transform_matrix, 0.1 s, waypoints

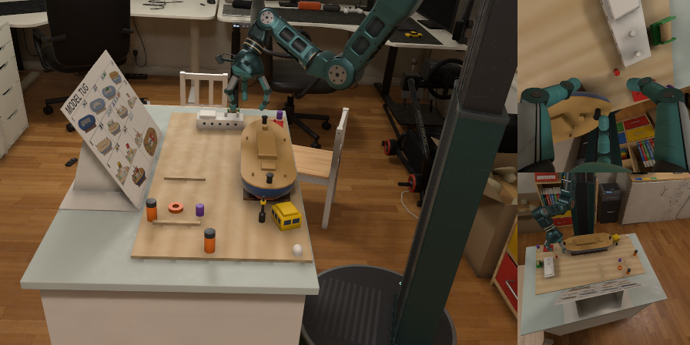R 504 -60 129, -2 0 -100, -58 -81 1, 79, tips 0 -48 153, 41 24 152, -41 24 152. Base. Camera 105 1292 716, 21 -84 -51, -96 -28 6
matrix: 0.814 -0.580 -0.017 0.504 -0.580 -0.814 0.000 -0.060 -0.014 0.010 -1.000 0.129; gripper: 0.079; thumb: 0.000 -0.048 0.153; index: 0.041 0.024 0.152; middle: -0.041 0.024 0.152
base: 0.000 0.000 0.000

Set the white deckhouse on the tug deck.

matrix: 0.798 -0.603 -0.009 0.565 -0.603 -0.798 -0.001 -0.082 -0.007 0.007 -1.000 0.112; gripper: 0.080; thumb: 0.000 -0.049 0.153; index: 0.042 0.024 0.152; middle: -0.042 0.024 0.152
